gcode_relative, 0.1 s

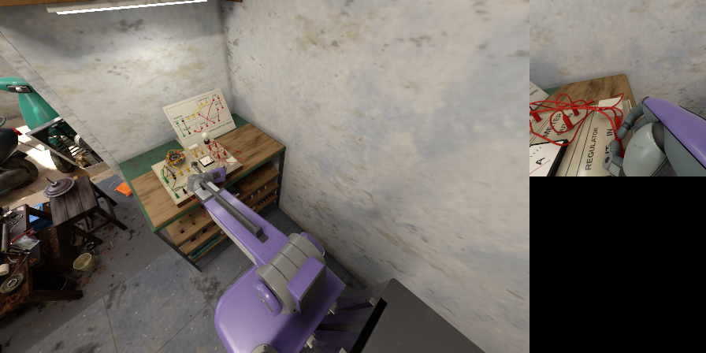R 696 -138 925, 69 -26 -67, -35 -94 0, 0, tips 21 37 105, 19 56 103, 7 32 70, -8 29 64, -17 31 56. Base. Head -42 50. Camera 13 119 1672, 48 -43 -76, -67 -74 0

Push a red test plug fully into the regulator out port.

G91 G1 X0.3 Y0.0 Z-0.1
M100 (thumb) 0.4 -7.0 3.7
M100 (index) -1.6 6.1 3.8
M100 (ring) 0.3 -0.4 1.4
